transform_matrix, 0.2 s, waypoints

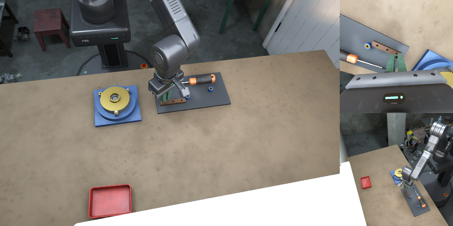R 560 218 51, 0 0 -100, 51 -86 0, 8. Base. Camera 986 120 750, -46 13 -88, 18 98 6
matrix: 0.862 0.507 0.002 0.560 0.507 -0.862 -0.002 0.218 0.001 0.003 -1.000 0.051; gripper: 0.008
base: 0.000 0.000 0.000

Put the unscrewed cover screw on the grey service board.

matrix: 0.862 0.507 0.002 0.561 0.507 -0.862 -0.002 0.218 0.001 0.003 -1.000 0.042; gripper: 0.000
